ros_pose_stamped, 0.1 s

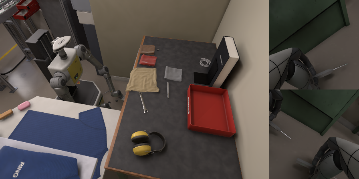R 498 -95 58, 0 3 -100, 98 -19 0, 0, tips 17 37 122, 20 60 123, 7 48 69, -11 46 62. L 588 99 49, 0 -2 -100, -100 0 0, 0, tips 18 -39 122, 19 -61 124, 7 -48 69, -11 -47 60. Base. Camera 924 -1001 1820, -12 61 -78, 98 18 -1
right_pose: {position: {x: 0.4979, y: -0.0951, z: 0.0585}, orientation: {x: -0.770, y: -0.638, z: -0.012, w: 0.011}}
right_gripper: {position: 0.0000}
right_thumb: {thumb_x: 0.0175, thumb_y: 0.0374, thumb_z: 0.1222}
right_index: {index_x: 0.0195, index_y: 0.0596, index_z: 0.1234}
right_middle: {middle_x: 0.0071, middle_y: 0.0476, middle_z: 0.0691}
right_ring: {ring_x: -0.0107, ring_y: 0.0458, ring_z: 0.0622}
left_pose: {position: {x: 0.5884, y: 0.0988, z: 0.0489}, orientation: {x: 0.707, y: -0.708, z: 0.006, w: 0.006}}
left_gripper: {position: 0.0000}
left_thumb: {thumb_x: 0.0178, thumb_y: -0.0391, thumb_z: 0.1222}
left_index: {index_x: 0.0192, index_y: -0.0608, index_z: 0.1238}
left_middle: {middle_x: 0.0072, middle_y: -0.0485, middle_z: 0.0686}
left_ring: {ring_x: -0.0111, ring_y: -0.0466, ring_z: 0.0603}
base: {forward: 0.0000, left: 0.0000, turn_left: 0.000}

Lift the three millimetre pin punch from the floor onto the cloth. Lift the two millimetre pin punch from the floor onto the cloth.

right_pose: {position: {x: 0.4979, y: -0.0950, z: 0.0637}, orientation: {x: -0.770, y: -0.638, z: -0.012, w: 0.011}}
right_thumb: {thumb_x: 0.0174, thumb_y: 0.0415, thumb_z: 0.1211}
right_index: {index_x: 0.0202, index_y: 0.0554, index_z: 0.1213}
right_middle: {middle_x: 0.0070, middle_y: 0.0477, middle_z: 0.0699}
right_ring: {ring_x: -0.0107, ring_y: 0.0459, ring_z: 0.0622}
left_pose: {position: {x: 0.5886, y: 0.0989, z: 0.0549}, orientation: {x: 0.707, y: -0.708, z: 0.006, w: 0.006}}
left_thumb: {thumb_x: 0.0158, thumb_y: -0.0451, thumb_z: 0.1199}
left_index: {index_x: 0.0200, index_y: -0.0557, index_z: 0.1209}
left_middle: {middle_x: 0.0072, middle_y: -0.0485, middle_z: 0.0681}
left_ring: {ring_x: -0.0111, ring_y: -0.0466, ring_z: 0.0607}
base: {forward: 0.0001, left: -0.0001, turn_left: 0.000}
